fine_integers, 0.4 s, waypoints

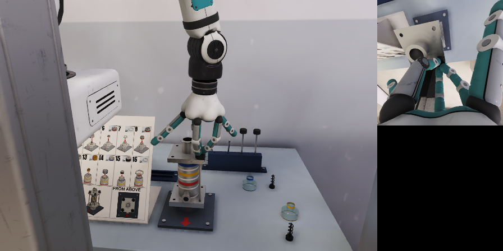R 339 -240 221, 6 6 -100, -91 -42 -7, 5, tips 0 -12 147, 111 -36 131, 4 6 145, -9 9 147, -112 -36 130. Base. Camera -326 -287 520, 94 11 -34, 11 -99 -1
33925,-24019,22150,-25825,16487,-255,518,0,-1180,14737,11146,-3625,13050,398,630,14480,-913,857,14720,-11171,-3635,13025,0,0,0

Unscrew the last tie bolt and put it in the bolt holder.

33990,-23896,21500,-30557,3956,-809,531,0,-972,14634,11270,-3628,12879,780,1223,14875,-229,852,14521,-11323,-3656,12939,47,0,6
